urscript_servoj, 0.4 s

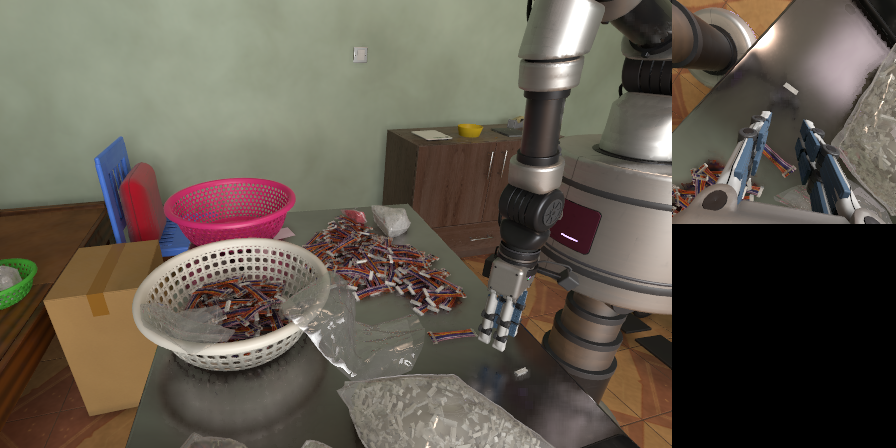R joints -18 64 125 -1 -9 -106, 332 101 822, 0 0 -100, 82 57 0, 43. Torso joints 203. Camera 750 591 1311, -18 -88 -43, -98 19 1
servoj([-0.3208, 1.1212, 2.1835, -0.0089, -0.1657, -1.8444])
rq_move(164)
set_torso([0.203])

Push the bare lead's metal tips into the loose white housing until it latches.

servoj([-0.2529, 1.1056, 2.1739, -0.0082, -0.1412, -1.3412])
rq_move(156)
